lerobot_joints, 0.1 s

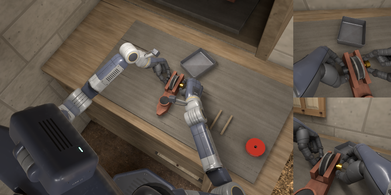R joints 38 47 -88 86 24 -27 63, 578 18 62, 19 60 -78, 95 9 30, 9, tips 15 30 124, 15 64 125, 7 44 63, -10 41 57, -22 41 51. L joints 31 46 -50 76 51 -76 43, 575 99 60, -24 -60 -76, -92 -10 37, 13, tips 15 -26 124, 15 -64 125, 7 -44 63, -10 -42 56, -22 -41 51. Torso joints 575. Base. Camera 96 -312 1165, 28 35 -89, 56 -82 -14
{"right_j1.pos": 37.9, "right_j2.pos": 47.4, "right_j3.pos": -87.8, "right_j4.pos": 86.4, "right_j5.pos": 24.4, "right_j6.pos": -27.3, "right_j7.pos": 63.4, "right_grip.pos": 10, "right_thumb_x.pos": 15.4, "right_thumb_y.pos": 29.8, "right_thumb_z.pos": 123.8, "right_index_x.pos": 15.3, "right_index_y.pos": 63.7, "right_index_z.pos": 125.2, "right_middle_x.pos": 6.6, "right_middle_y.pos": 44.3, "right_middle_z.pos": 62.8, "right_ring_x.pos": -10.0, "right_ring_y.pos": 41.1, "right_ring_z.pos": 56.6, "right_little_x.pos": -21.6, "right_little_y.pos": 41.4, "right_little_z.pos": 51.3, "left_j1.pos": 31.1, "left_j2.pos": 45.6, "left_j3.pos": -50.1, "left_j4.pos": 75.7, "left_j5.pos": 50.9, "left_j6.pos": -76.0, "left_j7.pos": 43.5, "left_grip.pos": 13, "left_thumb_x.pos": 14.8, "left_thumb_y.pos": -26.3, "left_thumb_z.pos": 124.3, "left_index_x.pos": 15.1, "left_index_y.pos": -63.7, "left_index_z.pos": 125.5, "left_middle_x.pos": 6.7, "left_middle_y.pos": -44.3, "left_middle_z.pos": 63.4, "left_ring_x.pos": -10.2, "left_ring_y.pos": -41.5, "left_ring_z.pos": 56.5, "left_little_x.pos": -21.8, "left_little_y.pos": -41.5, "left_little_z.pos": 50.9, "t1.pos": 575.4, "forward.pos": 0.0, "left.pos": 0.0, "turn_left.pos": 0.0}

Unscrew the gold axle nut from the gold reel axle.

{"right_j1.pos": 42.9, "right_j2.pos": 32.1, "right_j3.pos": -84.3, "right_j4.pos": 85.8, "right_j5.pos": 3.2, "right_j6.pos": -13.1, "right_j7.pos": 58.4, "right_grip.pos": 0, "right_thumb_x.pos": 16.1, "right_thumb_y.pos": 43.4, "right_thumb_z.pos": 119.9, "right_index_x.pos": 17.2, "right_index_y.pos": 51.0, "right_index_z.pos": 121.0, "right_middle_x.pos": 6.6, "right_middle_y.pos": 44.5, "right_middle_z.pos": 62.5, "right_ring_x.pos": -10.0, "right_ring_y.pos": 43.1, "right_ring_z.pos": 55.6, "right_little_x.pos": -20.9, "right_little_y.pos": 40.6, "right_little_z.pos": 51.6, "left_j1.pos": 24.2, "left_j2.pos": 54.0, "left_j3.pos": -46.6, "left_j4.pos": 59.7, "left_j5.pos": 59.9, "left_j6.pos": -85.7, "left_j7.pos": 44.3, "left_grip.pos": 0, "left_thumb_x.pos": 16.1, "left_thumb_y.pos": -40.6, "left_thumb_z.pos": 121.1, "left_index_x.pos": 17.1, "left_index_y.pos": -50.5, "left_index_z.pos": 121.4, "left_middle_x.pos": 6.7, "left_middle_y.pos": -44.5, "left_middle_z.pos": 63.3, "left_ring_x.pos": -10.2, "left_ring_y.pos": -43.5, "left_ring_z.pos": 55.5, "left_little_x.pos": -21.5, "left_little_y.pos": -41.6, "left_little_z.pos": 50.7, "t1.pos": 575.5, "forward.pos": 0.1, "left.pos": 0.0, "turn_left.pos": 0.0}
